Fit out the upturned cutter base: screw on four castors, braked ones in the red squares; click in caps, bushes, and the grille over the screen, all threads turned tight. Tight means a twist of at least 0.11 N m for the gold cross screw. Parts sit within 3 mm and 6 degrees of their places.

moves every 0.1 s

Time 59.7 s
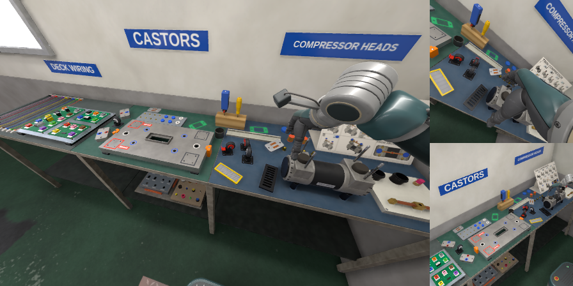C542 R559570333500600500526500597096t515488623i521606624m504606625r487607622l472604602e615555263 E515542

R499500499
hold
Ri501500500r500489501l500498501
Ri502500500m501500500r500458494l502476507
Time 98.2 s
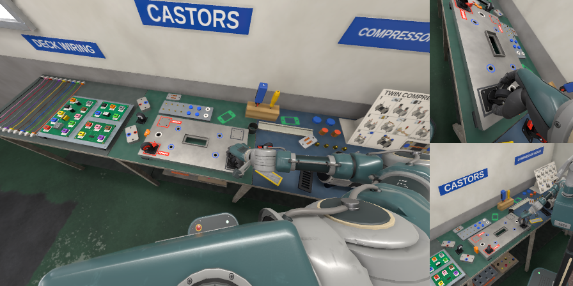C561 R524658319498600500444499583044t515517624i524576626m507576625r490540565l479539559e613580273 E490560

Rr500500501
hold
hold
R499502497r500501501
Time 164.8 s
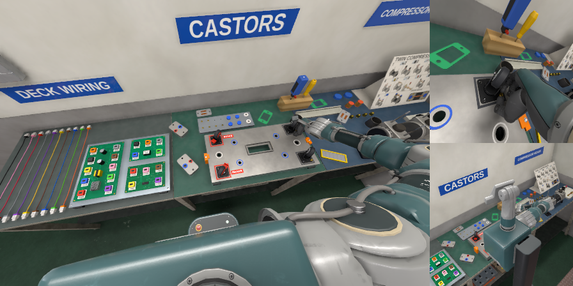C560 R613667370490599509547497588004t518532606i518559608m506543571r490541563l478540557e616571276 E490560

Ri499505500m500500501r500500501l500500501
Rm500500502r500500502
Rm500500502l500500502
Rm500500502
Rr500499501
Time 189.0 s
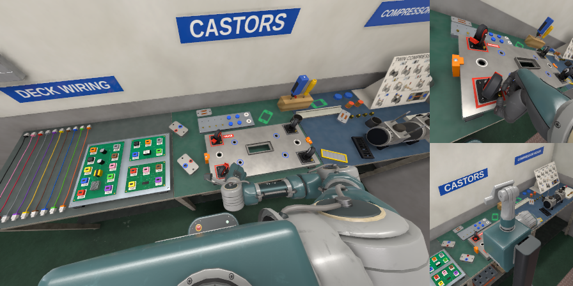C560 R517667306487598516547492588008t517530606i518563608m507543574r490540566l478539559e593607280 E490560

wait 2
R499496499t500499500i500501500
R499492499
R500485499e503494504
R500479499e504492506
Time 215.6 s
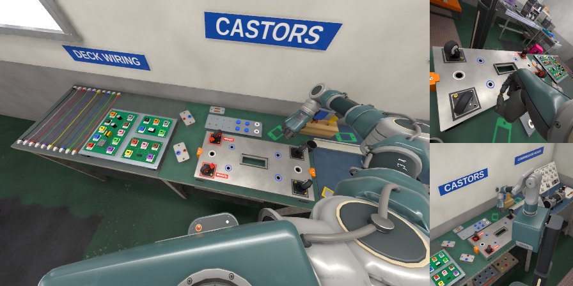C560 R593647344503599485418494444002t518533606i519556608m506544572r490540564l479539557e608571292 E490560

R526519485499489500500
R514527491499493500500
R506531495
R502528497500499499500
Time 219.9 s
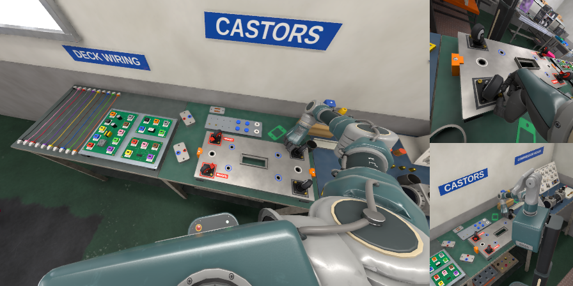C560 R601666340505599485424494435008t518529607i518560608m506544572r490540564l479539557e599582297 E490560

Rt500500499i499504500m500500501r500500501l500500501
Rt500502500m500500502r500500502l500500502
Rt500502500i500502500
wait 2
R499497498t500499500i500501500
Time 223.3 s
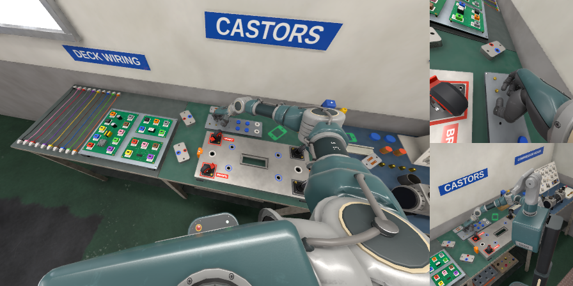C560 R505667383491599491427500568010t518529606i518564608m506544574r490540566l479539559e577583313 E490560

R483520507500509499500
R492517502
R498514499
R501509498
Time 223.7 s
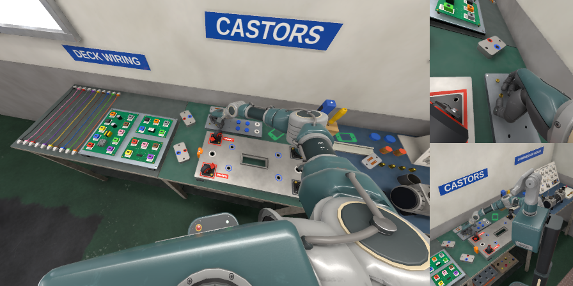C560 R502674384491599491431500572010t518529606i518564608m506544574r490540566l479539559e570587314 E490560

R501504498
R501501498
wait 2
Rt500503500i500498500
Rt500505500i500495500
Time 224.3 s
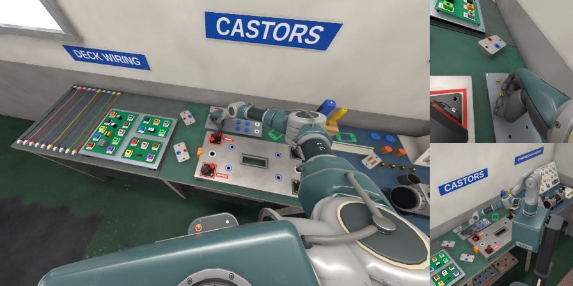C560 R502675384491599491431500572009t518530606i518564607m506544574r490540566l479539559e569588314 E490560

hold
Ri501496500
Ri501496500
Rt500502500i501496500
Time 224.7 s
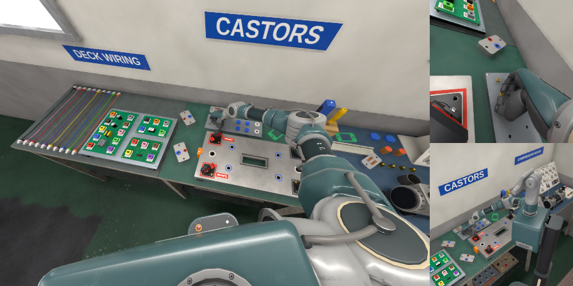C560 R502675384491599491431500572002t518534606i519558607m506544574r490540566l479539559e569588314 E490560

Rt500499500i500498500
Ri499500500
Rm500500499r500500499l500500499
Rt500501500m500500498r500500498
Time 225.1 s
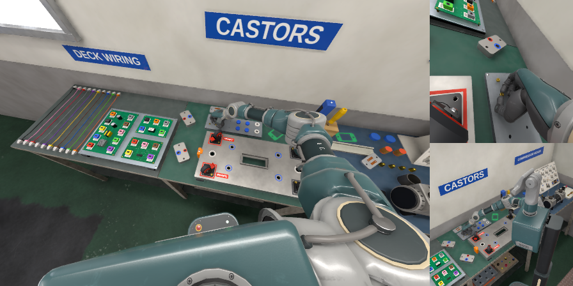C560 R502675384491599491431500572002t518534606i518557607m506544573r490540565l479539559e569588314 E490560

Ri500499500l500500498
hold
hold
hold
R500499498
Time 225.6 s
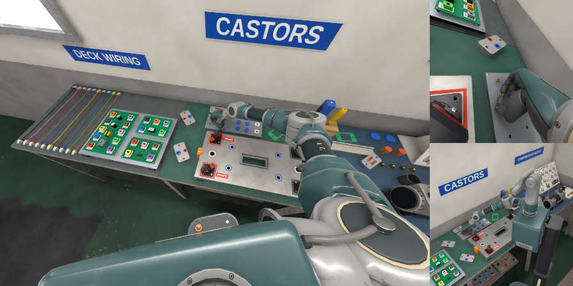C560 R502675384491599491431500572002t518534606i519557607m506544572r490540564l478539557e569588314 E490560

R500497497
R500495497e496496503
R500492498
R500490499
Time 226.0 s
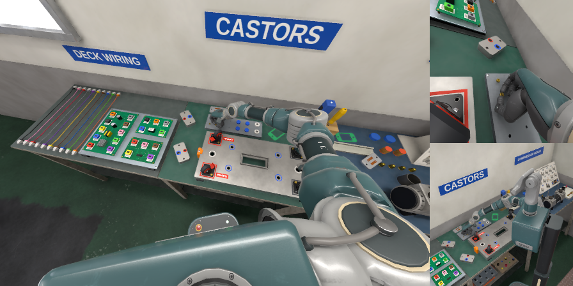C560 R501673384491599491431500572002t518534606i518557608m506544572r490540564l478539557e570586314 E490560

R501489498
R501490498
R500493498
hold
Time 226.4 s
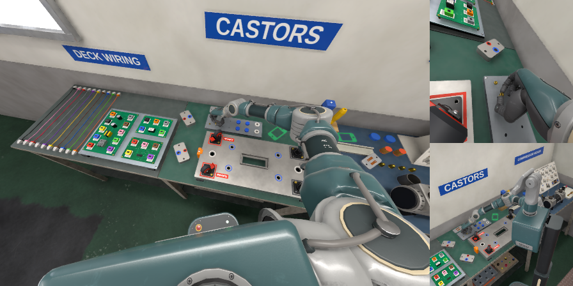C560 R501670384491599491431500572002t518534606i518557608m506544572r490540564l478539557e572584315 E490560

hold
R501499498
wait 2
R502499499
hold
R502499499
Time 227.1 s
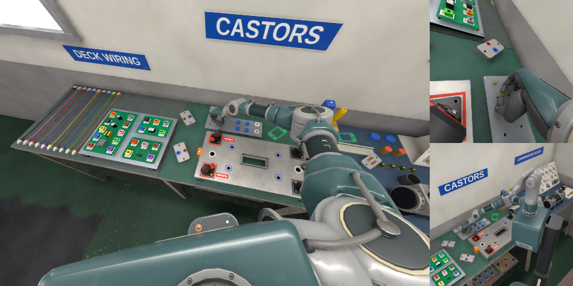C560 R502670384491599491431500572002t518534606i518557608m506544572r490540564l478539557e572584315 E490560

hold
R501499498
hold
R501498498
R501495497500499500500
R500491496500496500500
R500488494500492501500
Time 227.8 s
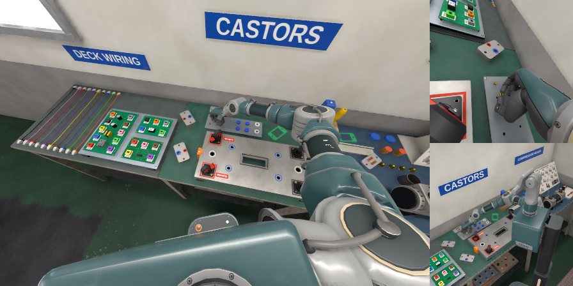C560 R502668384492599491429500570002t518534606i518557608m506544572r490540564l478539557e573583315 E490560

R499486493500488501500
R499485490499485500500
R498484489499482501500
R499484489499481501500
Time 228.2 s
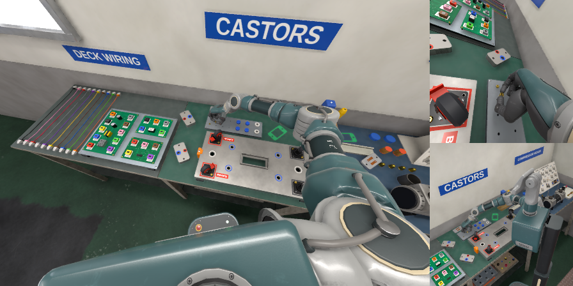C560 R501662381493599489416500555002t518534606i518557608m506544572r490540564l478539557e574583314 E490560

R499485489499480501500
R498484489499480501500
R498485489499480501500
R499485489499480501500e486496507
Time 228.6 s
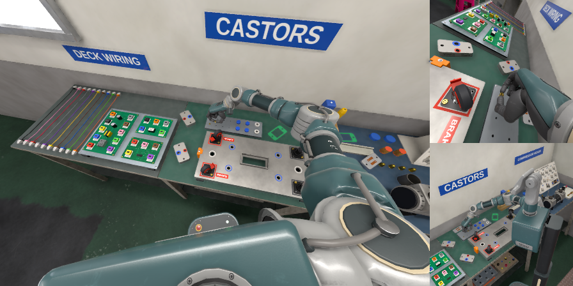C560 R500656376495599486404499529002t518534606i518557608m506544572r490540564l478539557e573583315 E490560

R498485489499480501500
R499484489499481501500
R499485489499481501500
R499485489499480501500
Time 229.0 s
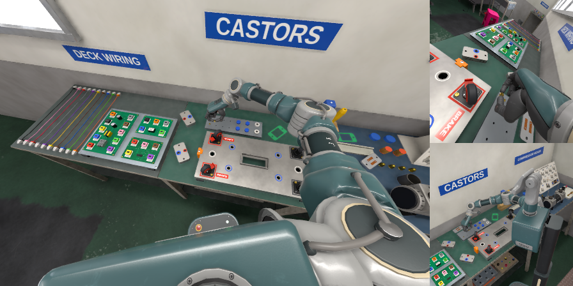C560 R499651373497599484400498505002t518534606i518557608m506544572r490540564l478539557e570581317 E490560

R498487488499480500500
R498488487499480500500
R498491486499480501500
R497495484499481501500
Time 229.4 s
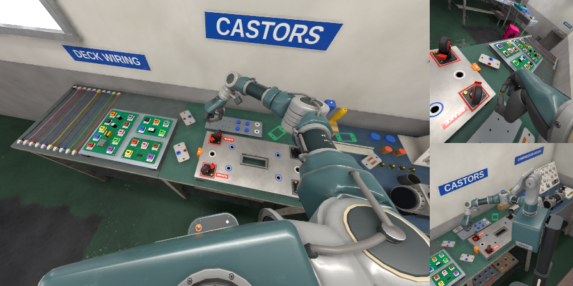C560 R498645368502598483404497473002t518534606i518557608m506544572r490540564l478539557e565579319 E490560

R497500483499481500500e478498507
R498505483499482500500
R499511486499485500500
R499518489499489500500
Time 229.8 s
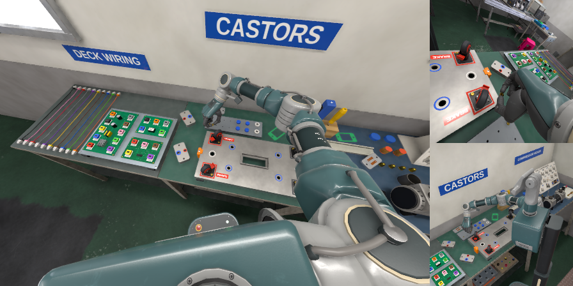C560 R497647362506598483413496450002t518534606i518557608m506544572r490540564l478539557e560579320 E490560

R500525492499493500500
R501530495499496499500
R501529497
R501523498501500500500
